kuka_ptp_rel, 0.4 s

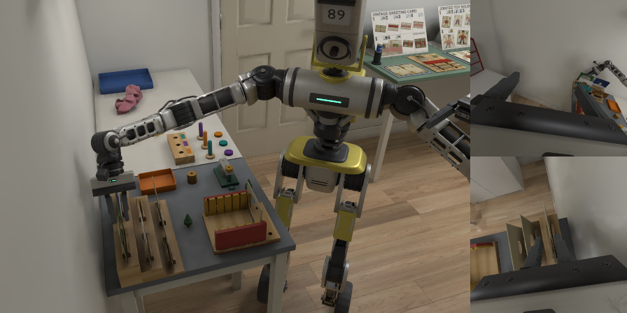R joints 65 51 -41 48 -100 82 -50, 589 -462 184, 38 29 -88, 61 -79 0, 25. L joints 38 53 25 121 -86 86 1, 408 299 500, 76 -61 -23, -62 -78 1, 110. Torso joints 424. Base. Camera 1239 109 919, -78 -29 -55, -34 94 0

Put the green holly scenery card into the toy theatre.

R: PTP_REL {A1 -0.03, A2 0.01, A3 -0.02, A4 0.11, A5 0.00, A6 -0.01, A7 0.07}
R: GRIP(0.0)
